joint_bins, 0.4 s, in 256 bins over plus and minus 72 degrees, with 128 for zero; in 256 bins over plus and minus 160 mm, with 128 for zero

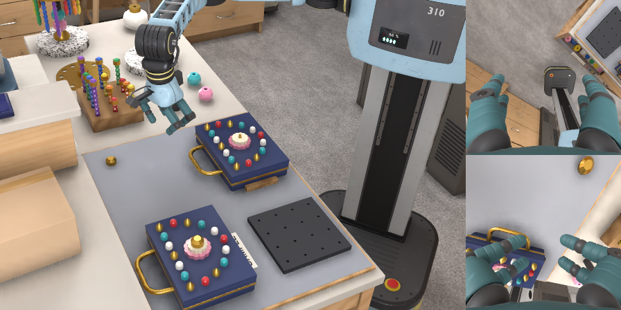R joints 90 70 -91 82 -87 94 -58, 478 -440 104, -8 4 -100, -34 -94 -1, 42, tips 19 -29 113, 19 29 113, -19 29 113, -19 -29 113. L joints 145 39 -126 85 -50 98 -55, 474 233 343, 0 0 -100, 0 -100 0, 112, tips 19 66 131, 19 -66 131, -19 -66 131, -19 66 131. Torso joints 618. Base. Camera 1408 128 920, -71 -31 -64, -42 90 3

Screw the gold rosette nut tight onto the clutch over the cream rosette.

125 110 127 78 127 121 66 97 128 128 128 128 128 128 128 128 128 128 128 128 128 128 128 128 128 128 128 255 128 128 128 128 128 128 128 128 128 128 128 128 128 128 128 128
